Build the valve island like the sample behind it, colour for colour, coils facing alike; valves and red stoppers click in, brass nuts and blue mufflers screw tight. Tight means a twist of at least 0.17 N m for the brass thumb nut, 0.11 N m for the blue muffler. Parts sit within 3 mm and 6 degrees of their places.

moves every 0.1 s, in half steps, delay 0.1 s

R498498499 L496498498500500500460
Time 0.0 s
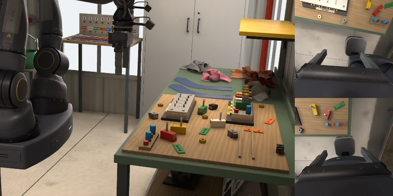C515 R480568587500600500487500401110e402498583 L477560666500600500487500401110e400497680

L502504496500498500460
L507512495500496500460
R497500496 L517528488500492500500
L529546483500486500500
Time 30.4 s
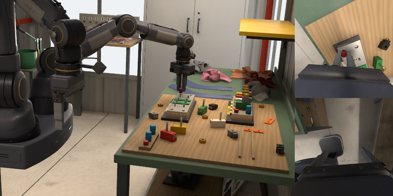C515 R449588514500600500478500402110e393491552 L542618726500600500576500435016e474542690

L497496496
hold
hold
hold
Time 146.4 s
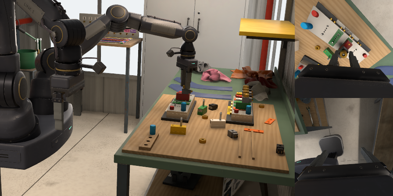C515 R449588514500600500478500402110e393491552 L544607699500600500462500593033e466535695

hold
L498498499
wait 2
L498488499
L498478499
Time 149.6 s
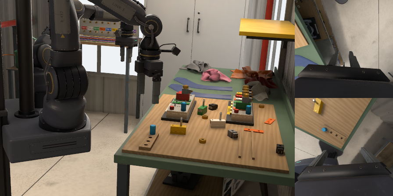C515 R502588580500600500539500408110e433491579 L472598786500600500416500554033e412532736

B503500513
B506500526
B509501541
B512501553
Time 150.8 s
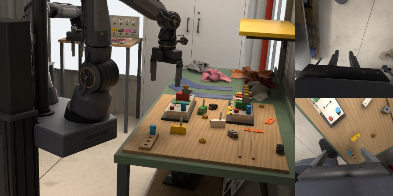C515 R518588637500600500574500433110e456491607 L403598811500600500401500513033e369533740

B512501553
B509501541
B506500529
B503500515
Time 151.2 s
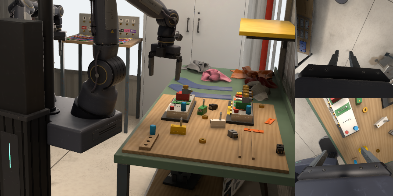C515 R517588659500600500584500446110e461491619 L375598811500600500400500497033e354532736

hold
hold
hold
hold
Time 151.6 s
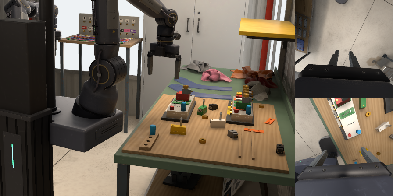C515 R517588662500600500586500448110e462491621 L371598811500600500400500494033e352532735

R509502496500500500460 L500498491500492500500
R522506491500502500460 L500498482500482500537
R541512485500504500460 L499496470500466500500
R562518480500508500500 L499496457500450500500
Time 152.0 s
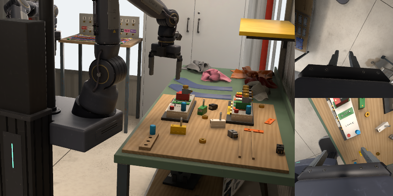C515 R518588662500600500586500448110e464491621 L371598810500600500400500490033e351531734

R585524474500512500500 L500496442502432501500
R601528468500514500500 L499496430500418500500
R604528467503518499500 L500496426500412500500
R604528467503520499460e632562408 L499496423500408500500
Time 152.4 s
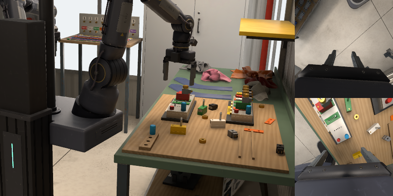C515 R535593657499600499581501442106e485494614 L371598799499600500416500446057e348522726

R606532468501526498460e616568431 L500496421500406500500
R613536468498534499463e603570456 L498496416500398500500
R618536466498544499500e591570475 L498498411500392500500
R619534464498550499500e581568487 L498496411501390498500
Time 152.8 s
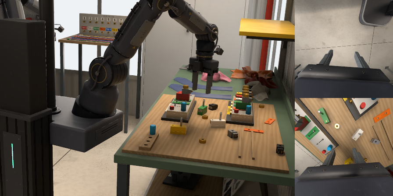C515 R555599651499600501571501430056e510508599 L371597785499600500461500408070e348510713

R622536463499558497500e575568498 L498496411501388498500
R624536464501566498500e571568507 L497496409500388500500
R621534465501572498500e566570516 L498498411498392499500
R616532465498574499500e563572525 L497498418498398499500
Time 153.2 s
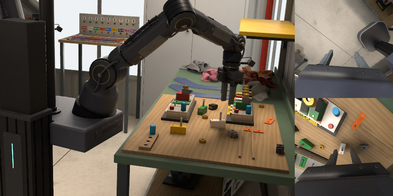C515 R580607644499600500540501408040e526522597 L371597767500600501538501407070e349502698

R602530471498570499500e557570529 L496498428498412499500
R585530478499560497500 L497498445500430500500
R563536482499546497500 L497500458500450500500
R542548488501532498500 L497500471500466500500
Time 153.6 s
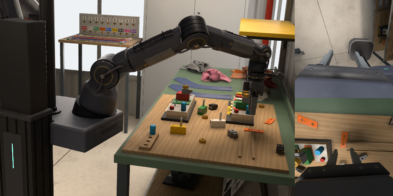C515 R605616637499600500486500401040e538537602 L371597749499600501590501457070e349498686

R523548494501518498500 L497498485500480500500
R510540498
R500524500
R497512501
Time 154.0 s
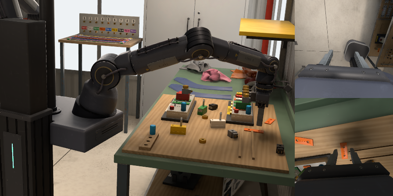C515 R611626635499600500470500404040e543546605 L371597746499600501596501473070e349497682

R498502499
hold
L498500499
hold
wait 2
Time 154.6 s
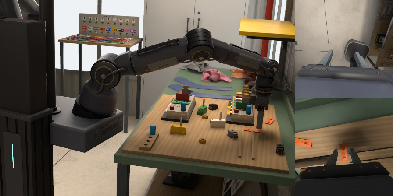C515 R611628636499600500471500404040e543546605 L371597746499600500596501473070e349497683

hold
L494500499
R497496501
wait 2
R496498498
hold
R496504498
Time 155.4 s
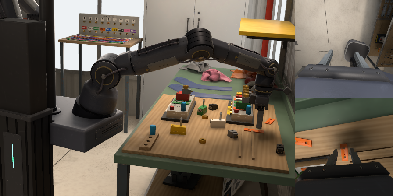C515 R611627636499600500471500404040e543546605 L370597746499600500596501473070e349497682

R496510498
R496518498
R498520499
R498518499
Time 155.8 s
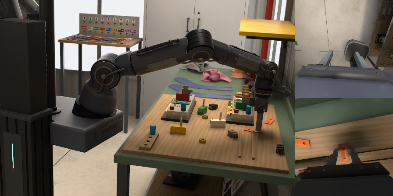C515 R611630636499600500471500404040e543547605 L370597746499600500596501473070e349497682

R498512499
R496506498
hold
hold
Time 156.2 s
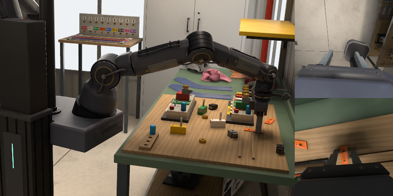C515 R611633636499600500471500404040e544548605 L370597746499600500596501473070e349497682

R498498499500502500481
hold
R498498499500500500500
hold
hold
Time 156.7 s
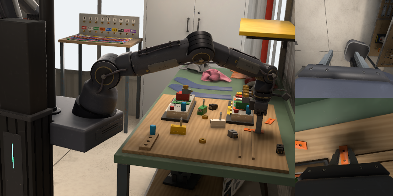C515 R611633635499600500470500405028e544548605 L370597746499600500596501473070e349497682

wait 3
R497486501
R496470500
R489446504e488472494
R480430508e481460493
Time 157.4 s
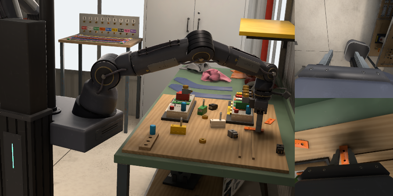C515 R611632636499600500470500404025e543547605 L370597746499600500596501473070e349497682

R459424519500498500500e471442492
R436430533e462430492
R411448547500496500500e454424493
R390464558e450424497
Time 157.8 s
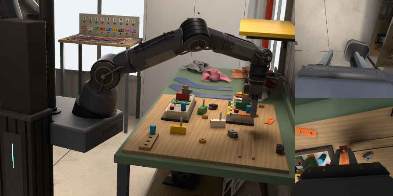C515 R603617640500600500471500404025e537536603 L370597746499600500596501473070e349497682

R377476566500496500500e449430503
R374480566502496501500e451438509
R374482566501496503500e455446513
R372482567501496503500e457450519
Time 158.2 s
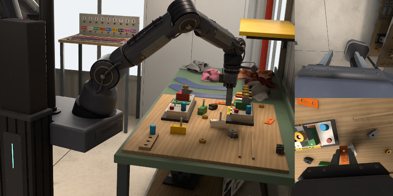C515 R580611653500600500474500403025e527521604 L370597746499600500596501473070e349497682

R376484567500496500500e461458520
R382486564500496500500e465466520
R396492555502496501500e478478518 L498500499
R418504542
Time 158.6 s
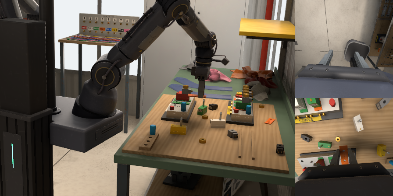C515 R554608667500600500477500403025e518511608 L370597746499600500596501473070e349497682

R443526529502498501500
R466544519
R482544509
R492532503
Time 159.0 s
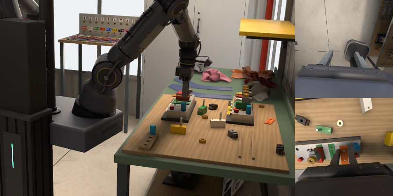C515 R541613674500600500478500402025e519511611 L370597746499600500596501473070e349497683

R498516499
hold
hold
hold
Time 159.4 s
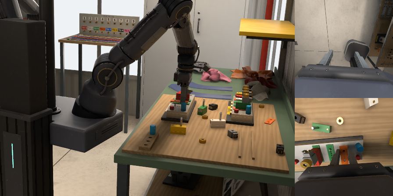C515 R540617674500600501478501402025e522513613 L370597746499600500596501473070e349497682

hold
hold
R501498498
hold
R499500497
R499500497
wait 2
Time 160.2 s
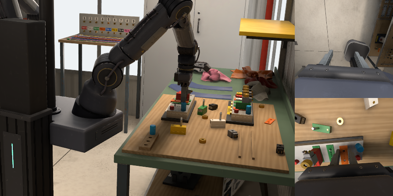C515 R540617674500600501478501402025e522513613 L370597746499600500596501473070e349497683

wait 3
R496502498
R496506498500498500500
R496510498
R498514499
R499516497
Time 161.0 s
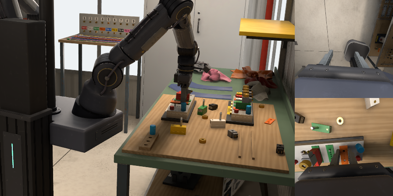C515 R540619674500600501479500402025e522514613 L370597746499600500596501473070e349497683

R499516497
R499512497
R498508499
hold
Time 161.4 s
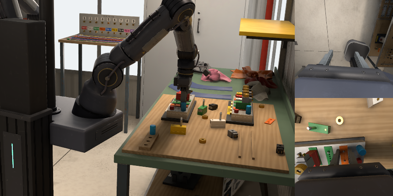C515 R540622674500600501479500402025e524516614 L370597746499600500596501473070e349497683

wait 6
R498500499500500500510
R498500499500500500509
hold
hold
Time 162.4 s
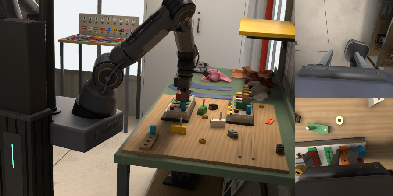C515 R540623674500600500479500402026e525516614 L370597746499600500596501473070e349497683

R497500496
hold
hold
hold
R498488499e499500493
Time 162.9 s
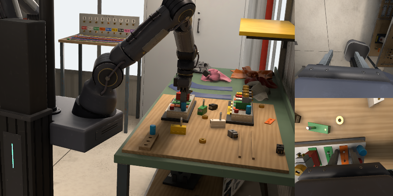C515 R540623674500600500479500402034e524516614 L370597746499600500596501473070e349497683

R500478500500496500500
R509468505500484500500
R520468510500468500504
R534472517500446500500
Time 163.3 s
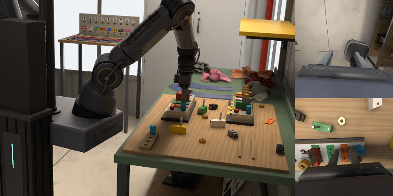C515 R541618675500600500487500401034e524515613 L370597746499600500596501473070e349497682

R544478524500426500500
R557478533501406498500e541544503
R561478535501398498500e545552505
R558480532500402500500
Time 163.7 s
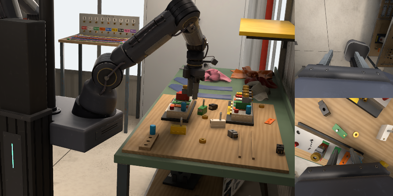C515 R551613681500600500542500409038e528520613 L370597746499600500596501473070e349497683

R551484528500412500500
R538494522501432498500
R528504516501450498500
R515516510501472498500
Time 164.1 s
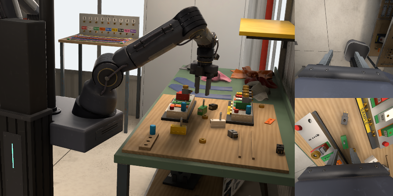C515 R561611686499600500584501446038e535529615 L370597746499600500596501473070e349497682

R505526503500488500500
R501522498500496500500e511518501
R498510499
R498502499
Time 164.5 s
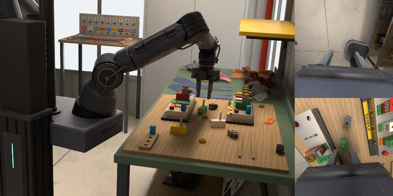C515 R563616687499600500589501455038e538533617 L370597746499600500596501473070e349497682

hold
hold
R496504498
R496514498
R497530496
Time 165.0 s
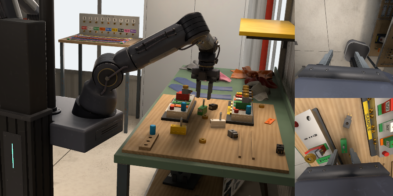C515 R563616687499600500589501454038e538534617 L370597746499600500596501473070e349497682

R497544496
R498550499
R498548499
R498534499
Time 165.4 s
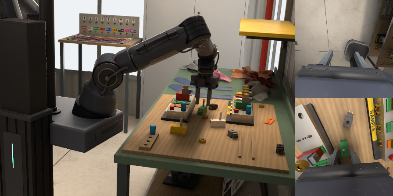C515 R562625687499600500589501454038e540537618 L370597746499600500596501473070e349497682

R498518499e509516500
R498506499
hold
hold
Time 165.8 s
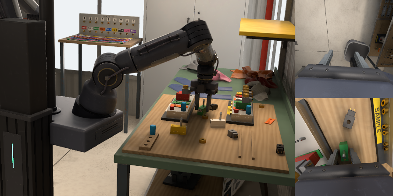C515 R562630687499600500589501454038e542540618 L370597746499600500596501473070e349497682

R498498499500498500462
hold
hold
hold
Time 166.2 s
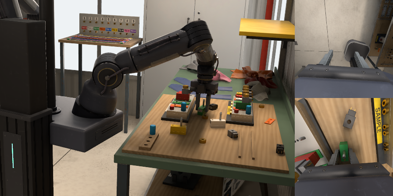C515 R562630687499600500589501455025e542540618 L370597746499600500596501473070e349497683

hold
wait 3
R499486497
R499472497500502500500
R495450497501508498500
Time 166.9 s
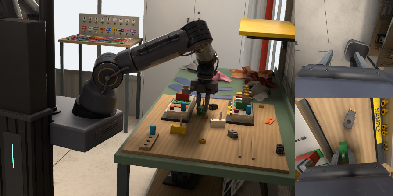C515 R562628687499600500589501455023e542540618 L370597746499600500596501473070e349497683

R489434495500514500500
R477428488500528500500
R466432483500546500500e464448482
R451450477500570500500e460444482
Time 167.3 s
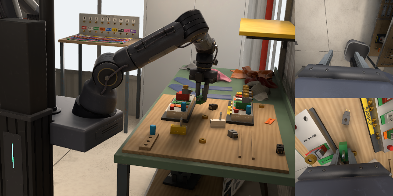C515 R559616686500600500581500442023e537531616 L370597746499600500596501473070e349497683

R438468471499588502500e452440485
R430480467499598502500e445436485
R430488467499600502500e443442489
R437490470500590500500e445448493
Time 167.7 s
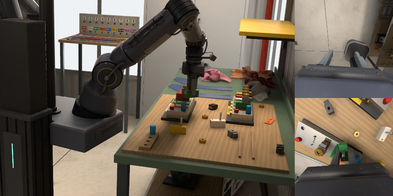C515 R549610681500600500540500408023e527519612 L370597746499600500596501473070e349497682

R450494475500572500500e455460495
R464506482502552501500
R475520487501536503500
R486528493499518502500
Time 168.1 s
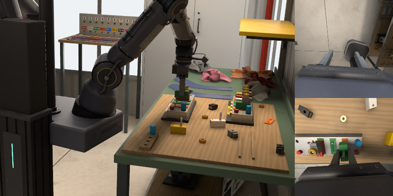C515 R537610675500600501483501401023e518510611 L370597746499600500596501473070e349497683

R495524497500506500500
R498514499
hold
hold
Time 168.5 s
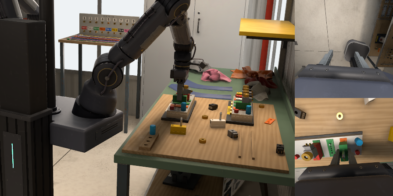C515 R536614675499600501478500402023e519511612 L370597746499600500596501473070e349497683

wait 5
R499500497
hold
hold
hold
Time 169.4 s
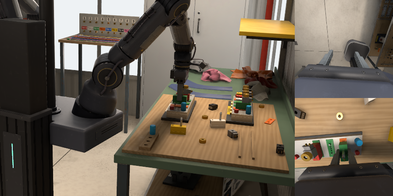C515 R536615675499600500478500402023e519511612 L370597746499600500596501473070e349497683

R498500499
R498504499500502500500
R498510499
R498516499
R498520499
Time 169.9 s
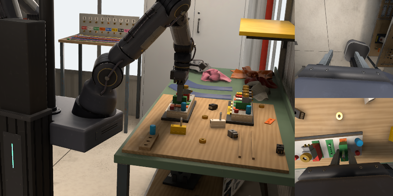C515 R536616675499600500478500403023e520512613 L370597746499600500596501473070e349497683

R498520499
R498526499
R498532499501500503500
hold
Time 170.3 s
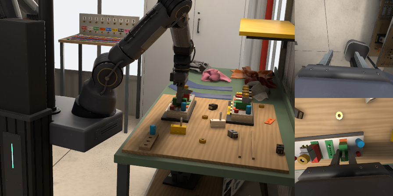C515 R536618675500600500478500402023e522513614 L370597746499600501596501473070e349497683

R497524496
hold
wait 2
R496514498
R496504498
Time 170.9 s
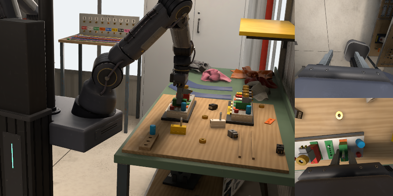C515 R536619675500600501478501402023e522513614 L370597746499600500596501473070e349497683

R498498499e503504495
R498494499
R498492499
hold
